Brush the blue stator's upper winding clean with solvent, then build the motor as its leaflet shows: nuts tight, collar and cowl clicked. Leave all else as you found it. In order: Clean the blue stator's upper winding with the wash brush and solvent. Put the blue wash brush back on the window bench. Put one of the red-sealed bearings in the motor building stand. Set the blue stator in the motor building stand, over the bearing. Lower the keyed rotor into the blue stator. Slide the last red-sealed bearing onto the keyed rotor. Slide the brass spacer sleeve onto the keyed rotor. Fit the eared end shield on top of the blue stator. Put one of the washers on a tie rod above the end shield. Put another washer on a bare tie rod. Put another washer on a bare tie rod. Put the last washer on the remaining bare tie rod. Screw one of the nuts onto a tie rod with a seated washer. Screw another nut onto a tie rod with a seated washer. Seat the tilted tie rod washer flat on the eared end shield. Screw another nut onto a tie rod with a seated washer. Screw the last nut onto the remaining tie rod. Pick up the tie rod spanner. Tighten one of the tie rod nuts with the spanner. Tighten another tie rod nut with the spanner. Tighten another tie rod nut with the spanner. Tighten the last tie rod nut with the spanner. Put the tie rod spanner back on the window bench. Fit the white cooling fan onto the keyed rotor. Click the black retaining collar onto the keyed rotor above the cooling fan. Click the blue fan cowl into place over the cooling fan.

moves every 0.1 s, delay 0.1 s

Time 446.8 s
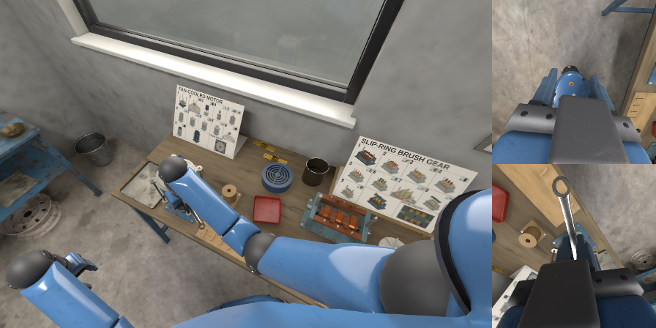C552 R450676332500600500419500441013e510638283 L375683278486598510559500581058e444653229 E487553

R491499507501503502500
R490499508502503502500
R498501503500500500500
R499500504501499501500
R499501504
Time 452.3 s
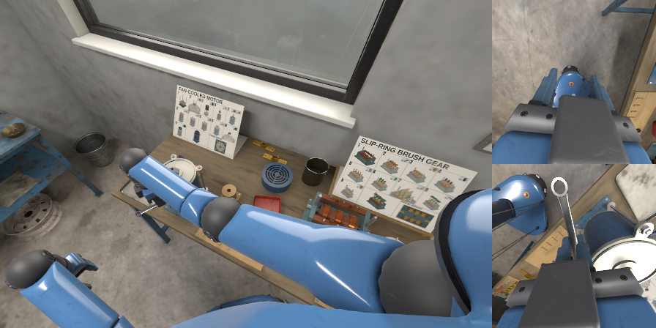C552 R422676339502600497456504590013e487613296 L375683279486598510559500581058e444653230 E487553

R492500526503529501500
R495500523504523501500
R497500518504514501500
R498500515
hold
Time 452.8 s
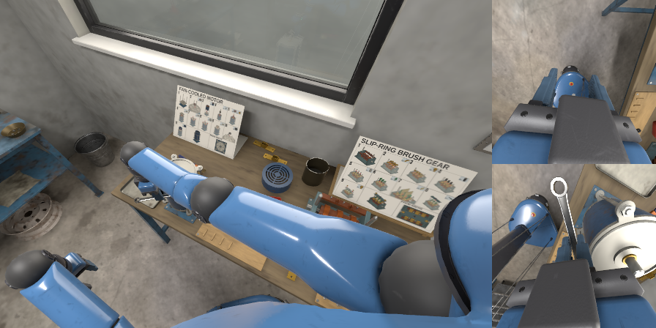C552 R421676345501600497487503599014e483601302 L375683279486598510559500581058e444653230 E487553

hold
R499500506503497501500
R500500500503490501500
R498500498502490501500
R495499498
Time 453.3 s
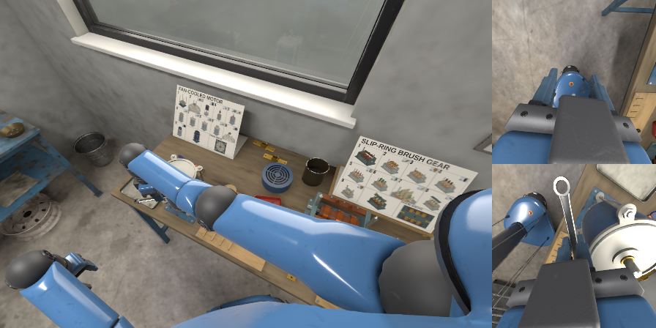C553 R421676343501600499480502598013e485606298 L375684278486599510559500581058e444653228 E487553

R491497497
R488494496
R489491497
R494487499501501501500
R507485503501504502500
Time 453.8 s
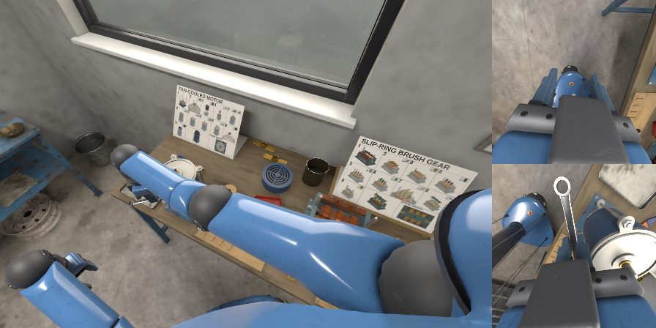C552 R417673341500600500477500597013e483603297 L375684278486599510559500581058e445653229 E487553

R521485508502507502500
R535486514502510503500
R546487518502512503500
R552490521502513503500
R554494523502513502500
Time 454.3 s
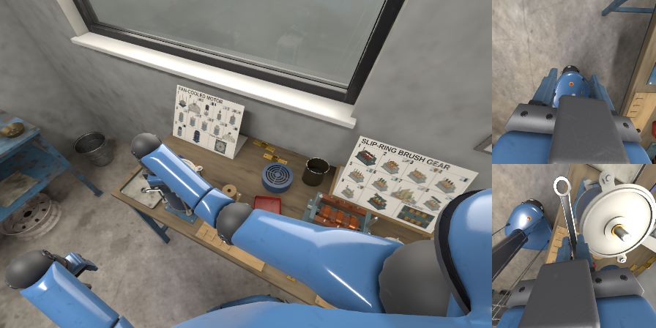C553 R433666347495600504495495600013e495620295 L375684278486599510559500581058e444653228 E487553

R554500523501513501500
R555504523501513501500
R555507523501512501500
R554510522501511501500
R554515521501511500500
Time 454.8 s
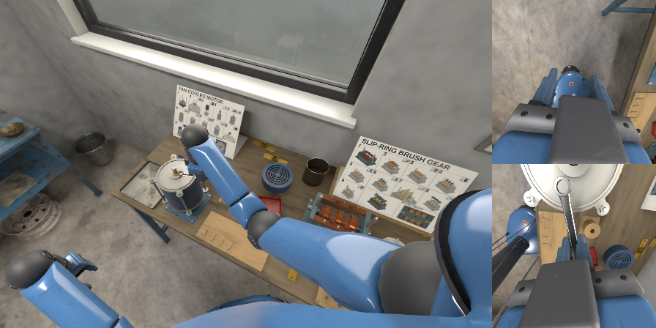C553 R463667360493599508519493598013e513633295 L375684278486599510559500581058e444653228 E487553

R553518521500511499500
R551520520499511499500
R550522520498511498500
R549525520497511498500
R548526519497511498500
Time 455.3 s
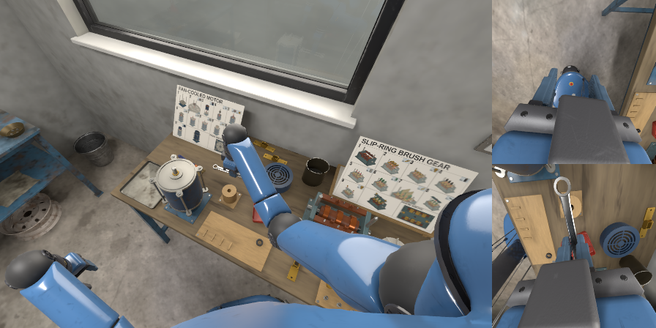C553 R491678371496600507539495592013e527638296 L375684278486599510559500581058e444653228 E487553

R548527519496511497500
R548528519495511498500
R546529519496512499500
R545530519497512498500
R543528519499511499500
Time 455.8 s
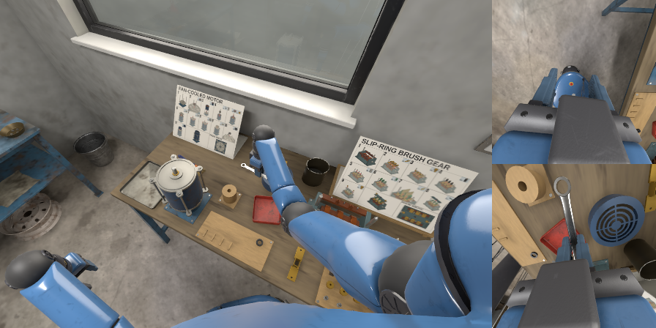C553 R518694381500600499558501582013e536635303 L375684278486599510559500581058e444653228 E487553

R540526517500509500500
R531521513501507500500
R521513510502505500500
R510506505502503499500
hold
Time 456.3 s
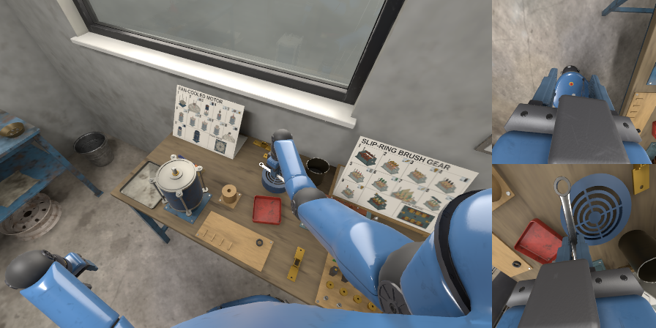C553 R535706389500600499569501573013e543630311 L375684278486599510559500581058e444653228 E487553

R499500500500500500500
hold
R500499500
hold
B502501501
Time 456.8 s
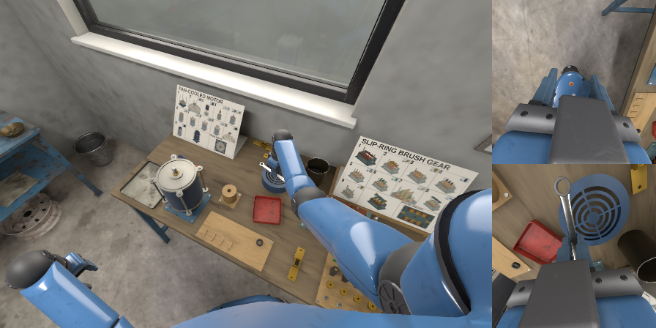C553 R535706389500600500569500573013e543630312 L375684278486599510559500581058e444653228 E487553

B506504503
B511508505
B516512507
B520515509
B524517511
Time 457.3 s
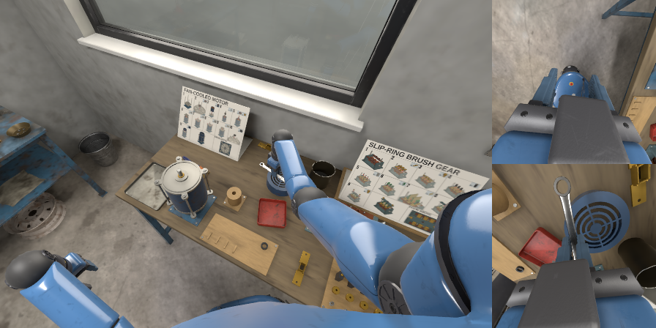C552 R534706389500600500569500573013e544630311 L375683278486598510559500581058e444653228 E487553

B527519512
B530522514
B531523515
B533524516
B535525516
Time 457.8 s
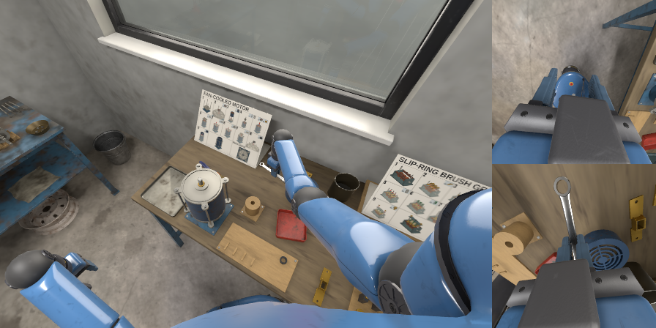C553 R535706389500600500569500573013e545630310 L375683278486598510559500581058e446653227 E487553

B535526516
B534526516
B533525516
B532523515
B530521513
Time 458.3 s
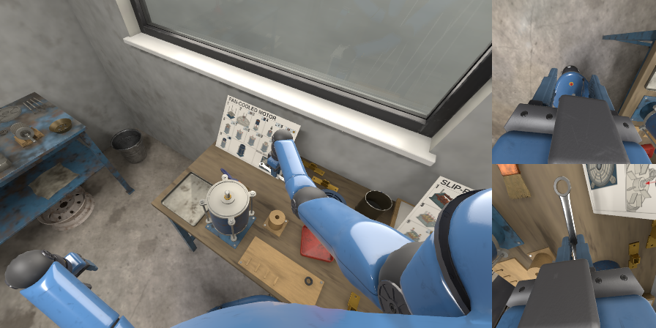C553 R535706389500600499569500573013e546630309 L375684278486599510559500581058e446653227 E487553

B526519512
B523517511
B519514509
B515511507
B510507505
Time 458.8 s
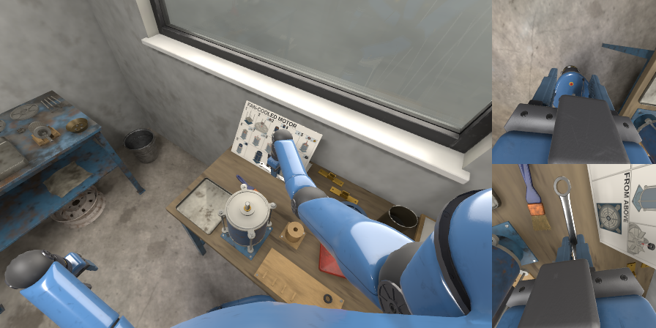C553 R535706389500600499569500573013e545630310 L375684278486599510559500581058e446653227 E487553

B506504503
hold
hold
hold
hold
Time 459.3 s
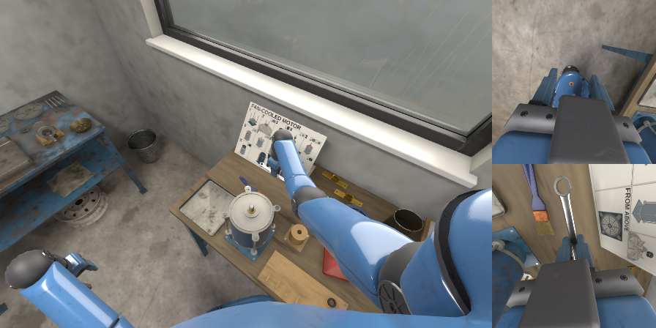C553 R535706389500600500569500573013e543630312 L375683278486599510559500581058e444653228 E487553

hold
hold
R500501500 L500502500
R500506500e500507500 L500507500e500507500
R501514500e500516500 L501514499e500516500
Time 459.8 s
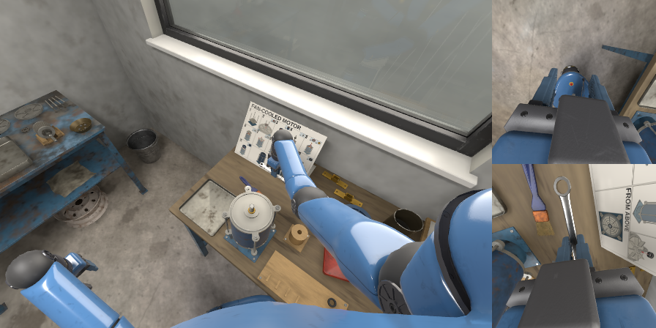C553 R535707389500600500569500573013e543629312 L375684278486599510559500581058e445653228 E487553

R500521499e500521500 L501520499e500521500
R500526500e500520501 L500525500e501521499
R500524500e500519501 L499525501e501521499
R500520501e500520500 L499522500e500520500
R500519500e500520500 L500519499e500520500
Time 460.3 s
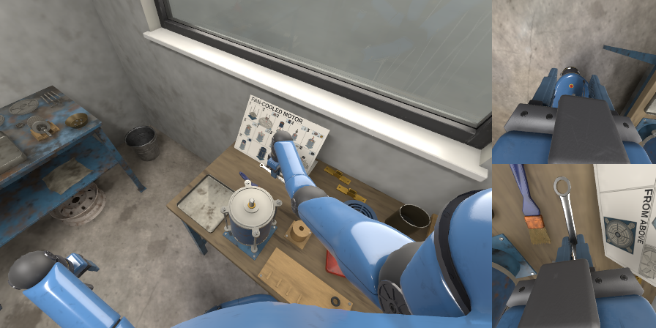C553 R535708389500600499569500573013e543628312 L375685278486599510559500581058e445652228 E487553

R500519499e500520500 L501518499e500520500
R500517500e500520499 L501518500e500520500
R500514500e500522498 L500514500e498520501
R500507500e500515498 L499507500e498514502
hold
